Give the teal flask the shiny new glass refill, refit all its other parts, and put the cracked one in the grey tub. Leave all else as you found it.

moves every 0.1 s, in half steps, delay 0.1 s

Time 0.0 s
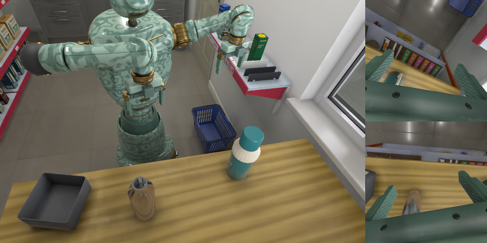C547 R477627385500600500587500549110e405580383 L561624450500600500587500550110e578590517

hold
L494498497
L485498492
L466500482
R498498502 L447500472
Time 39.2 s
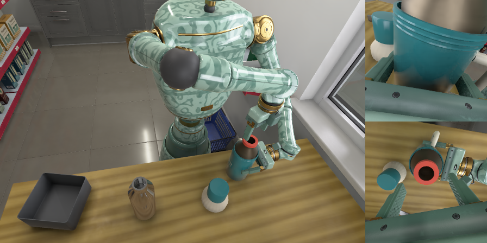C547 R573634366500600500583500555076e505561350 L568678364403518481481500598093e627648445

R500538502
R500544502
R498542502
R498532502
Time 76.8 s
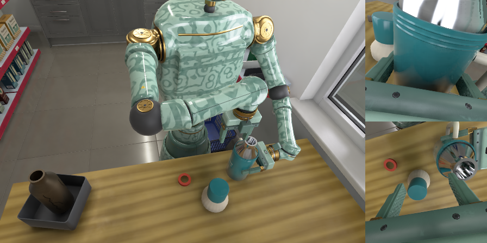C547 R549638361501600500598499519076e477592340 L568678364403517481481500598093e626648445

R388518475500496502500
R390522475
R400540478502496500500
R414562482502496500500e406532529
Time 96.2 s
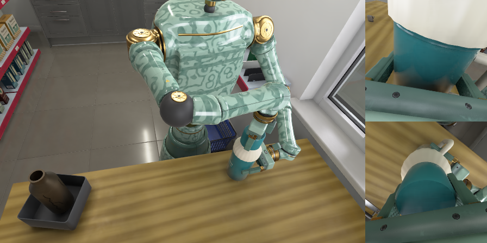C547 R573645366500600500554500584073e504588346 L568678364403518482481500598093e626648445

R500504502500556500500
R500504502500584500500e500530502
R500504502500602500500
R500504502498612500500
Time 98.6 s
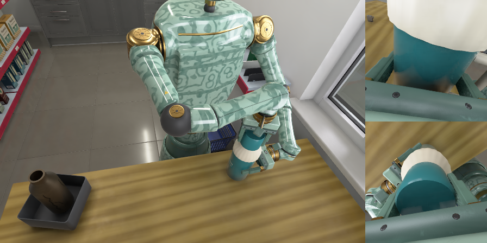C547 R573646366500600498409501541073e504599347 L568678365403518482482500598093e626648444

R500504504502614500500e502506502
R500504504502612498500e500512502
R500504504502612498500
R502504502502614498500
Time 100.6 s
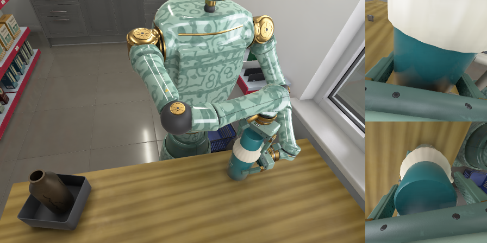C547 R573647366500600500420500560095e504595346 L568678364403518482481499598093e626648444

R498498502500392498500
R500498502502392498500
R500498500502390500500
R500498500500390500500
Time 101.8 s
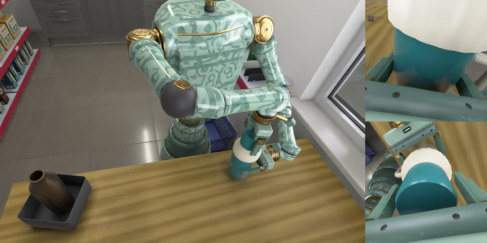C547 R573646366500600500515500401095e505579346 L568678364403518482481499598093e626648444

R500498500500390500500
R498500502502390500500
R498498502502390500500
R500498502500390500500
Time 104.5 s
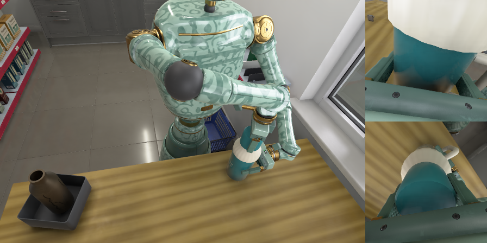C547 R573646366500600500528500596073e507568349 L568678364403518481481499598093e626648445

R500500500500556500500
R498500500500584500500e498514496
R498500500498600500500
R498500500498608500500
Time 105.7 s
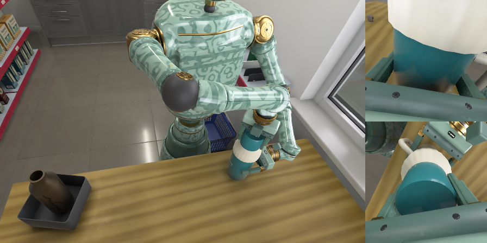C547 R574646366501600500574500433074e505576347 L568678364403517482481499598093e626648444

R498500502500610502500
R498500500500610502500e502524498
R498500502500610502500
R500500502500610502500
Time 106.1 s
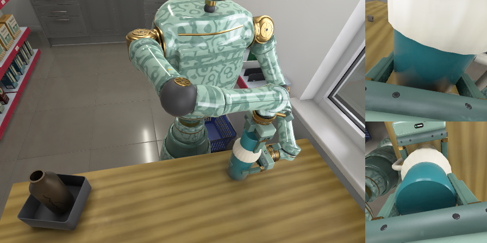C547 R573646366501600500504500400074e504581346 L568678364403517482481499598093e626648444

R500500502500608504500
R500500502500608504500
R498500502500610502500
R498502502500610502500e500530500
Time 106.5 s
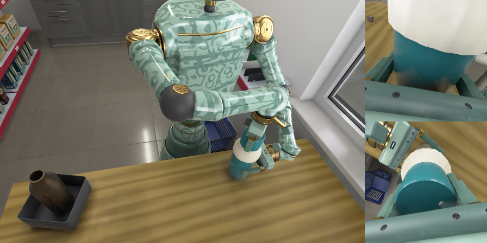C547 R574646366501600499433500426074e504584346 L568678364403517482481499598093e626648444

R498500502502610502500
R500500502502610502500
R500500504502610502500
R500500504502610502500
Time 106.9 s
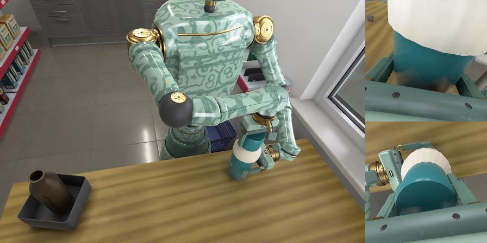C547 R573647366501600499400501496074e504590346 L568678364403517482481499598093e626648444

R500500504502610500500
R500500504502610500500
R500500504502610500500e501536506
R502500504502608500500
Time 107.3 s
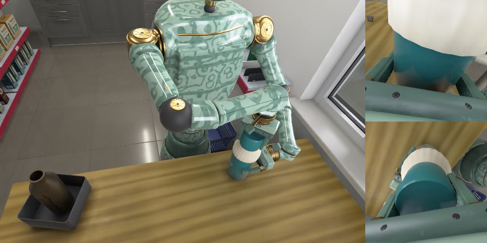C547 R573647366500600499427501569074e504596347 L568678365403517482481500598093e626648445

R502500504502608500500
R500500504502610500500
R500500504502608498500
R500500502502592498500
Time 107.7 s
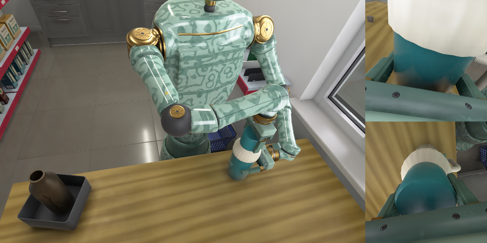C547 R573647366500600499497501600074e504602348 L568678365403517482482500598093e626648444

R502500504502572498500e504546515
R502500504502544500500
hold
hold
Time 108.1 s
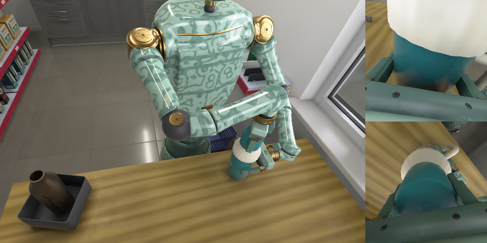C547 R573647366499600500539501592074e505608350 L568678365403517483483500598093e626648444

R500500502502502498522
hold
hold
hold
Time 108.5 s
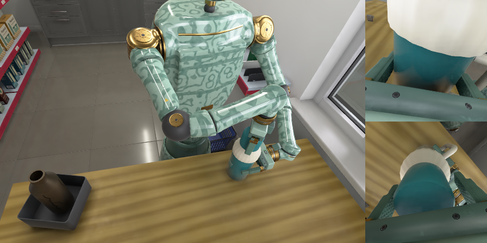C547 R573647366500600500540500592096e505608350 L568678364403518482481499598093e626648445

R500498502500496500500
R500498502500476500500
R500498500500452500500
R500500500500430500500e498486496
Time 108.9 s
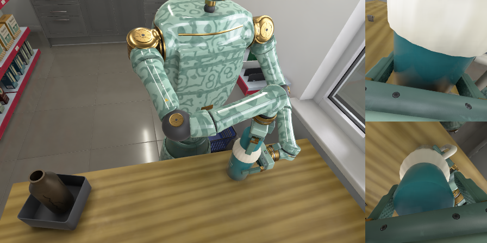C547 R573647366500600500529500596096e505607349 L568678364403518482481499598093e626648445

R500500500500414500500
R498498500500406500500e497464490
R498498500500404500500
R498498500502404500500
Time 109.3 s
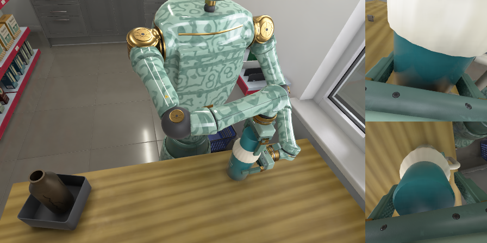C547 R573647366500600500468500595096e504601348 L568678364403518482481499598093e626648444

R498498502502404500500
R500498500502404500500
R500498500500406500500
R500498500500420500500
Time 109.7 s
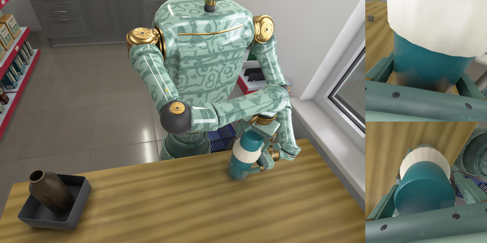C547 R573647366500600500415500552096e504595346 L568678364403518482481499598093e626648444

R498498502500438500500
R498500502502464500500
hold
hold
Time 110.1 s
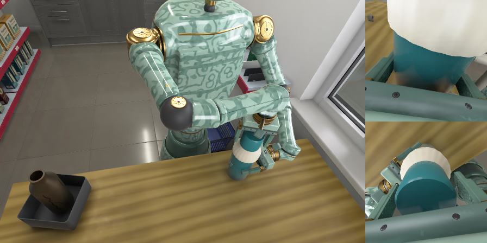C547 R573647366500600500401499517096e504592346 L568678364403518482481499598093e626648444

R500498500500500498460
R500498500500500498460
R500500502500500500460
R500500502498500500490
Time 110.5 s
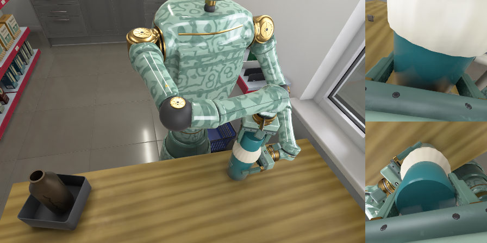C547 R573647366500600500401500516074e504592346 L568678364403518482481499598093e626648444

R500500502500500500490
R500500500500500500490
hold
hold
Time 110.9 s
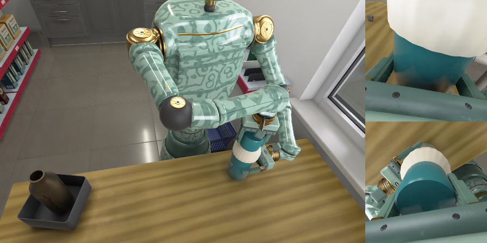C547 R573647366500600500401500516074e504592346 L568678364403518482481499598093e626648445

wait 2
R500500502498540500500
R500500502498574500500
R500500500500562500500
R500500498500528500500
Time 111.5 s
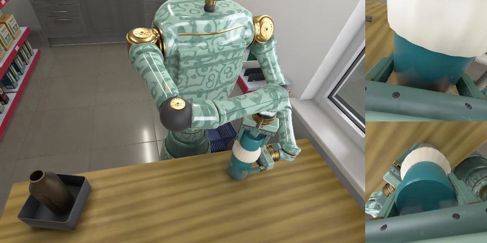C547 R573647367500600500409500542075e504594346 L568678365403517485485500599094e626647442

hold
R500500498
R500500498498516502531 L500500496498486500517
hold
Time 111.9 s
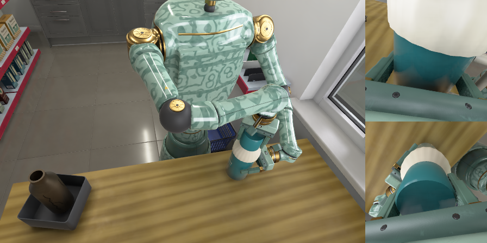C547 R573647366500600501410500544074e504595346 L568678365402517487487500599093e626647442

hold
hold
R500496502 L502500500
R500490502 L510498501
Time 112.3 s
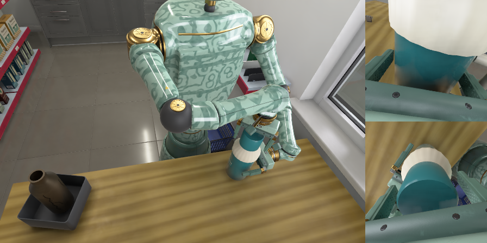C547 R573647366500600500413500550105e504595346 L568678365403517482482500598110e626648444

R500478500 L522496505
R500458500 L545490509
R498438502 L565484514
R496418504 L584472518
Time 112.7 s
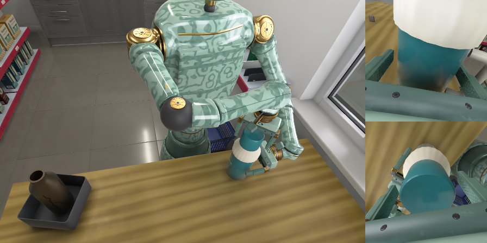C547 R573641366500600500414500551105e504589346 L575677366403518481481500598110e630646446

R489406507 L590460519
R461416520 L581450518
R434436534 L563450513e528480515
R414456542 L541462509e517490512
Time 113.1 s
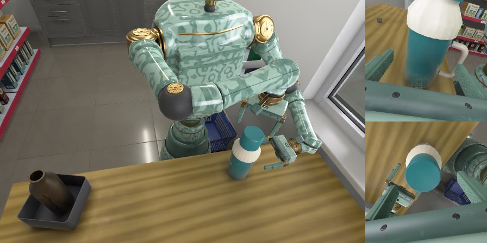C547 R568623369500600500414500550105e500579344 L592668369403518481481500598110e638640450

R410468544 L523476507e509494507
R421476541 L512486503
R436480535
R455486525
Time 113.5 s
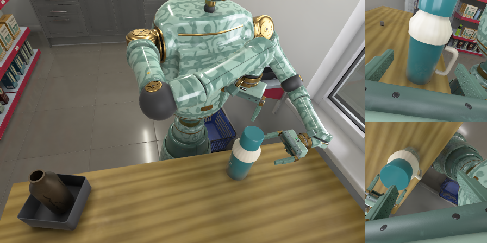C547 R552617377501600499414501550105e490578342 L597664370403517481481500598110e640639451

R470492515
hold
R496500504
hold
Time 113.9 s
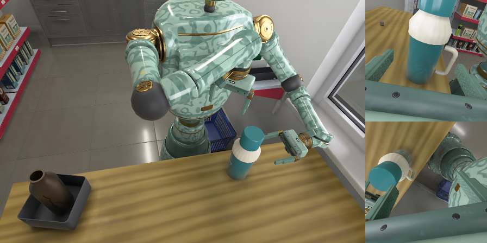C547 R547615380500600500414501550105e488578341 L597664370403517481481500598110e640639451

hold
hold
hold
hold
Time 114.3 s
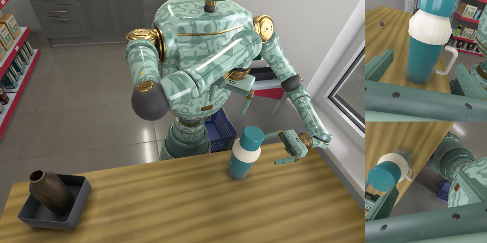C547 R546615380500600500414500550105e488578341 L597664370403517481481500598110e640639451

hold
hold
hold
hold
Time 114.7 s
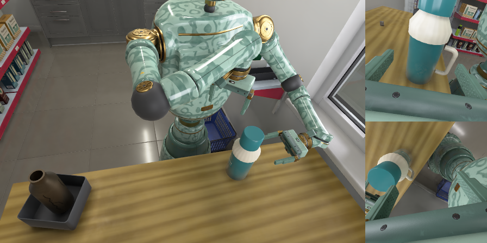C547 R547615380500600500414500550105e488578341 L597664370403517481481500598110e640639451

done
